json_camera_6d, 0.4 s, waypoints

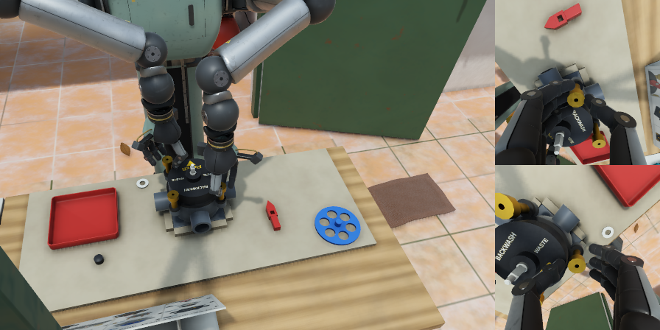R -212 -15 1062, -5 67 74, -88 -38 28, 37, tips 0 -28 145, 23 26 147, 0 27 147, -23 26 147. L -66 52 1006, -4 69 73, -23 70 -68, 21, tips 0 18 144, 23 -13 144, 0 -21 147, -23 -12 144. Base. Camera 930, 4 -68 -73
{"right": {"position": [-0.212, -0.015, 1.062], "rotation": [-0.470, 0.634, -0.615, -0.881, -0.378, 0.284], "gripper": 0.037, "thumb": [0.000, -0.028, 0.145], "index": [0.023, 0.026, 0.147], "middle": [0.000, 0.027, 0.147], "ring": [-0.023, 0.026, 0.147]}, "left": {"position": [-0.066, 0.052, 1.006], "rotation": [0.972, 0.197, -0.127, -0.230, 0.700, -0.676], "gripper": 0.021, "thumb": [0.000, 0.018, 0.144], "index": [0.023, -0.013, 0.144], "middle": [0.000, -0.021, 0.147], "ring": [-0.023, -0.012, 0.144]}, "base": [0.000, 0.000, 0.000]}

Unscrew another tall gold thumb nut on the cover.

{"right": {"position": [-0.211, -0.015, 1.062], "rotation": [-0.992, 0.048, -0.113, -0.112, -0.732, 0.672], "gripper": 0.037, "thumb": [0.000, -0.029, 0.145], "index": [0.023, 0.026, 0.147], "middle": [0.000, 0.027, 0.147], "ring": [-0.023, 0.026, 0.147]}, "left": {"position": [-0.066, 0.051, 1.008], "rotation": [0.742, -0.469, 0.479, 0.669, 0.560, -0.489], "gripper": 0.007, "thumb": [0.000, 0.013, 0.143], "index": [0.023, -0.014, 0.145], "middle": [0.000, -0.013, 0.144], "ring": [-0.023, -0.014, 0.145]}, "base": [0.000, 0.000, 0.000]}
